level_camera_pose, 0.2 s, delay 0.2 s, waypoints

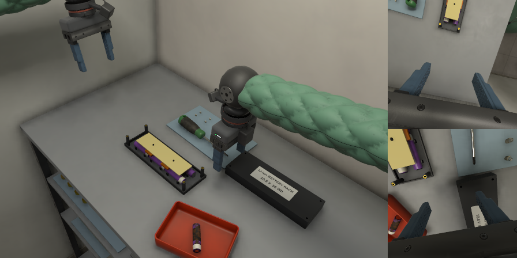R 110 612 584, 0 100 0, 70 0 72, 80. L -236 469 778, 14 98 -14, -69 0 -72, 74. Base. Camera 698, 2 67 74, 100 -4 0
R528653396500600500570500572080 L441617444514598486431500428074 B500500500

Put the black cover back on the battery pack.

R531654395500600500569500572104 L441617444515598485430500428074
